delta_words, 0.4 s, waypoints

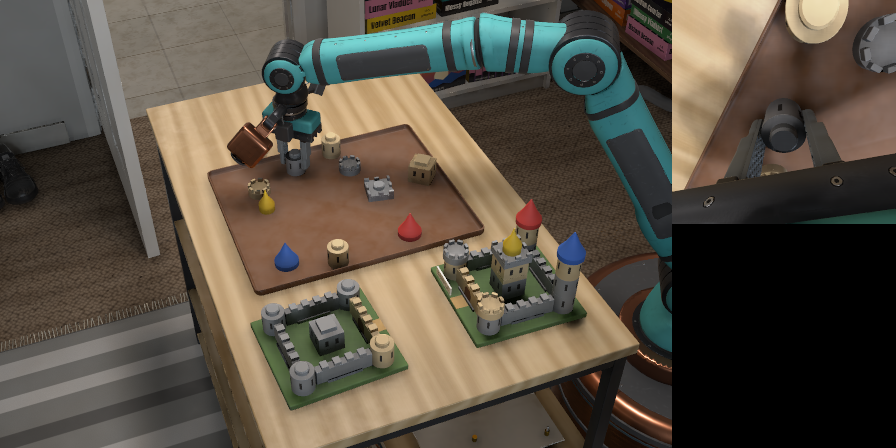R -125 1129 1489, 0 100 0, 91 0 -43, 38. Camera 1165, -2 66 75, 100 4 0

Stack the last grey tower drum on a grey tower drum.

R left 3 up 57 near 53 ccw 3 close 10
